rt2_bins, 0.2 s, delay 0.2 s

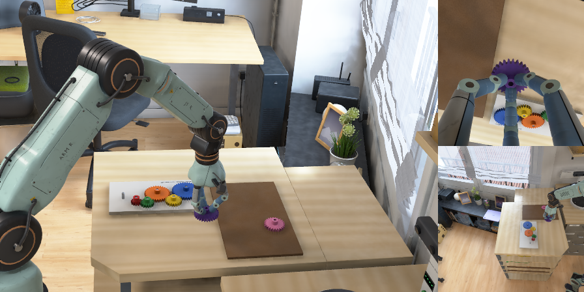R 508 -213 87, 4 -2 -100, -29 96 -3, 12, tips 0 -15 146, 12 7 146, -11 7 146. Base. Camera -734 -706 1042, 81 31 -50, 38 -92 6

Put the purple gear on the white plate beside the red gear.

0 132 164 127 129 128 144 255 128 128 128 128 128 128 128 128 128 128 128 128
